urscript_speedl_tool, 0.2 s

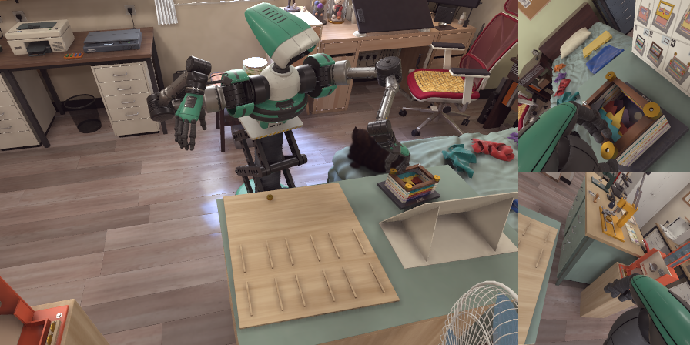R -204 616 881, 0 100 0, -27 0 -96, 96, tips 15 -12 123, 21 106 124, 4 106 125, -13 107 122, -28 104 102. L 528 820 951, 0 100 -2, -98 0 -19, 29, tips 15 -25 124, 24 -69 125, 6 -69 125, -10 -40 65, -22 -39 59. Base. Camera 925, 0 66 75, 100 0 0

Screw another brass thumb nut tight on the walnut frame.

speedl(in_tool([0.000, 0.000, 0.000, 0.00, 0.00, 0.00]), a=5) # right
rq_move(0) # right
set_thumb([0.000, 0.000, 0.000]) # right
set_index([0.000, 0.000, 0.000]) # right
set_middle([0.000, 0.000, 0.000]) # right
set_ring([0.000, 0.000, 0.000]) # right
set_little([0.000, 0.000, 0.000]) # right
speedl(in_tool([0.003, 0.004, 0.006, -0.01, 0.00, -2.04]), a=5) # left
rq_move(178) # left
set_thumb([0.000, 0.000, 0.000]) # left
set_index([0.000, 0.000, 0.000]) # left
set_middle([0.000, 0.000, 0.000]) # left
set_ring([0.000, 0.000, 0.000]) # left
set_little([0.000, 0.000, 0.000]) # left
set_base([0.000, 0.000, 0.00])
